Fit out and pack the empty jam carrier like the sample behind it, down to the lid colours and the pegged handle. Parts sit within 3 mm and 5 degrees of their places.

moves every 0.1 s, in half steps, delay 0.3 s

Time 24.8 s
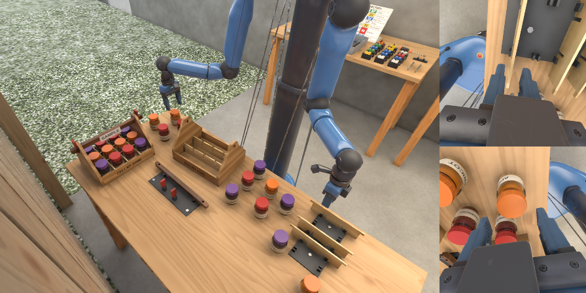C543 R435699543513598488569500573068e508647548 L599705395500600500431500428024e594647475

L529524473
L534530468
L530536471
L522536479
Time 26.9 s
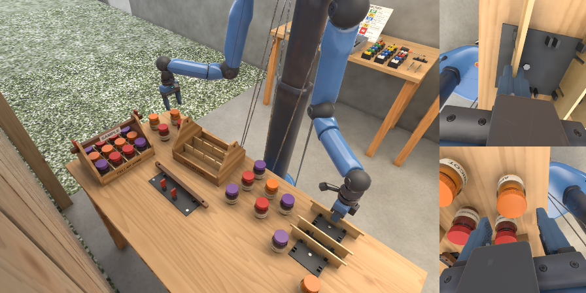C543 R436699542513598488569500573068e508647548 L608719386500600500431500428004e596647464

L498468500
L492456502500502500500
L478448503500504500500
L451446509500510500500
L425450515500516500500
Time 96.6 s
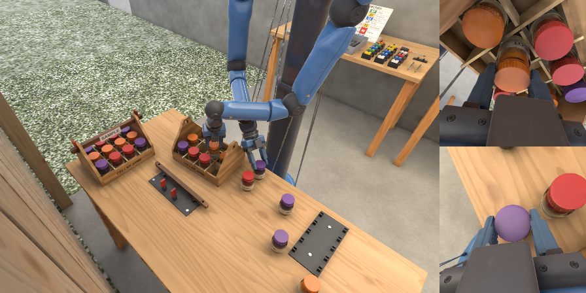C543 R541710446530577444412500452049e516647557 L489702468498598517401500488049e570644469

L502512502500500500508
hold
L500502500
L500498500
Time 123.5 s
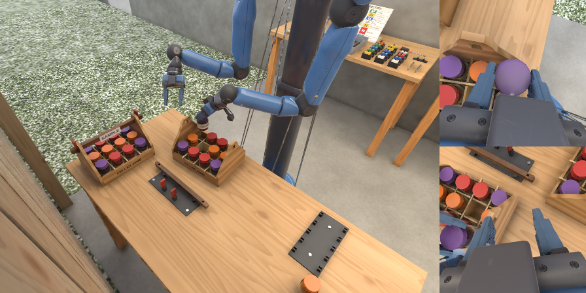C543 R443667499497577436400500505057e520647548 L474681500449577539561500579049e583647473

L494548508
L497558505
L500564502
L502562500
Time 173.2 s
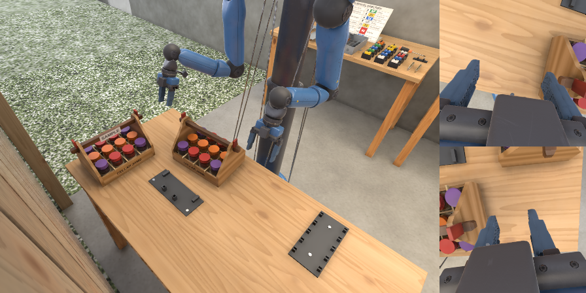C543 R430673512479594473422500562052e514647550 L535675429479594474422500562094e608641493

hold
hold
hold
hold
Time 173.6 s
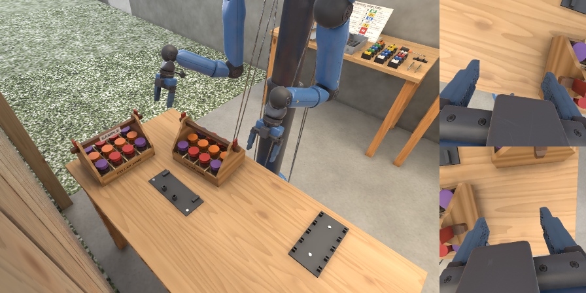C543 R428674513479594473422500562085e513647550 L535675429479594474422500562094e608641493

hold
hold
hold
hold
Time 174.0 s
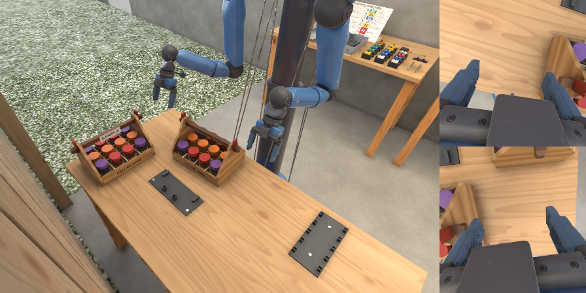C543 R428674513478594473422500562094e513647550 L535675429479594474422500562094e608641493

hold
hold
hold
hold
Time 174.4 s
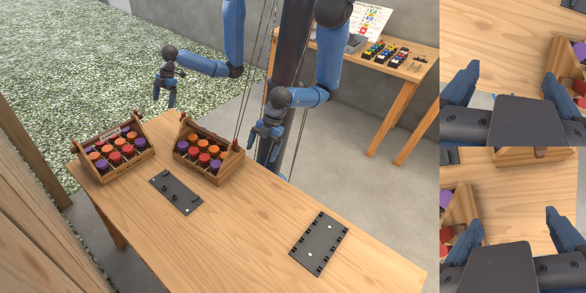C543 R428674513478594473422500562094e513647550 L535675429479594474422500562094e608641493

done
